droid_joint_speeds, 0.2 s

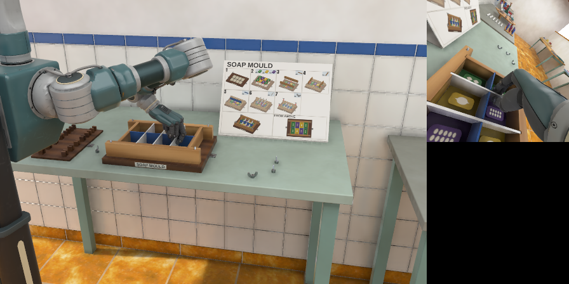R joints 100 27 -121 105 -107 101 -19, 507 -158 64, 8 -9 -99, 15 -98 10, 0, tips 14 39 124, 24 52 126, 7 54 125, -10 43 56, -22 42 51. Torso joints 704. Base. Camera -636 -881 669, 81 41 -42, 45 -89 -1

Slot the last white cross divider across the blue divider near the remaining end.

[0.00, 0.01, 0.00, -0.01, -0.01, -0.01, -0.01, 0.99, -0.009, -0.056, 0.016, 0.013, 0.041, 0.010, 0.003, 0.027, 0.012, 0.000, 0.000, 0.000, 0.000, 0.000, 0.000, 0.000, 0.000, 0.000, 0.00]
